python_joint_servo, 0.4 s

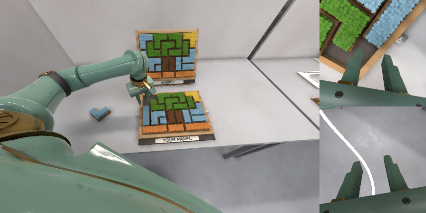R joints 110 117 -94 136 -131 120 -96, 247 -469 143, 1 0 -100, 96 -29 1, 36. L joints 60 54 -56 120 115 -126 -25, 424 256 60, 0 0 -100, -81 59 0, 31. Torso joints 287. Base. Head 26 54. Camera 152 31 484, 52 25 -81, 43 -90 0
right.servo_j([1.928, 2.042, -1.645, 2.367, -2.281, 2.096, -1.667])
right.gripper.move(0.036)
left.servo_j([1.053, 0.946, -0.979, 2.094, 2.015, -2.197, -0.429])
left.gripper.move(0.031)
torso.move(0.287)
base.move(0.000, 0.000, 0.000)
head.move(0.449, 0.950)

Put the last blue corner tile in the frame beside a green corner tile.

right.servo_j([1.928, 2.041, -1.649, 2.367, -2.282, 2.093, -1.665])
left.servo_j([0.910, 1.276, -0.908, 2.251, 1.955, -1.956, 0.032])
torso.move(0.288)
base.move(0.000, 0.000, -0.001)
